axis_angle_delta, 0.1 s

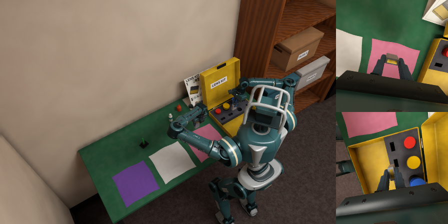R 424 -186 164, 1 25 -97, 100 -1 0, 15. L 447 136 153, 20 2 -98, 1 -100 -1, 35. Base. Camera -550 859 1764, 57 -29 -77, -52 -85 -7

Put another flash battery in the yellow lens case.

right position: 0.1 0.0 0.0; gripper: 0.0
left position: 0.0 0.0 0.0; gripper: 0.1
base: -0.1 -2.2 0.1
